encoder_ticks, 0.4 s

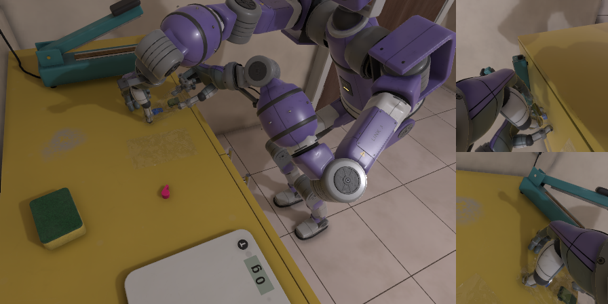R joints 140 -12 -102 26 -109 105 -74, 698 -48 14, -1 -1 -100, 27 -96 0, 50, tips 11 11 124, 23 76 125, 6 76 125, -10 40 65. L joints 96 27 -51 122 35 -64 -40, 597 -32 42, 88 -4 -47, 5 100 0, 25, tips 15 -19 125, 15 -75 126, 6 -44 74, -10 -40 66. Torso joints 185. Camera 781 569 488, -34 -61 -71, -90 43 7
3636,1915,888,2346,806,3241,1206,50,11,11,124,23,76,125,6,76,125,-10,40,65,3135,2360,1472,3435,2450,1317,1597,25,15,-19,125,15,-75,126,6,-44,74,-10,-40,66,185

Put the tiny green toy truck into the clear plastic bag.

3632,1912,885,2338,804,3238,1205,59,18,11,124,24,87,125,6,83,125,-10,40,66,3139,2359,1478,3474,2436,1264,1636,47,14,-4,124,14,-89,125,6,-43,74,-10,-40,66,185
